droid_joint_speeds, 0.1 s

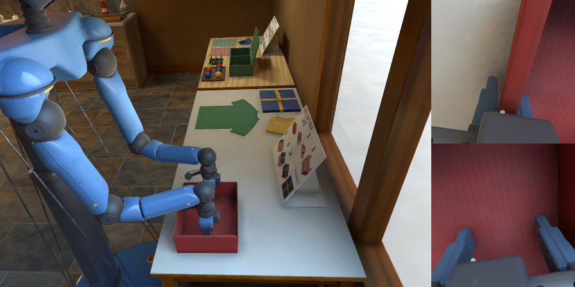R joints -16 7 88 1 -95 16, 464 -103 16, 0 1 -100, 0 -100 -1, 80. L joints -19 8 89 -6 -99 18, 461 108 26, 0 10 -99, 0 -99 -10, 17. Torso joints 718. Base. Camera 593 -881 974, -8 82 -56, 100 5 -6

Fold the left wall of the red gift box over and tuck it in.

[0.00, 0.00, -0.01, 0.00, 0.00, 0.00, 0.15, 0.01, 0.01, -0.02, 0.01, 0.01, -0.02, 0.85, 0.000, 0.000, 0.000, 0.00]
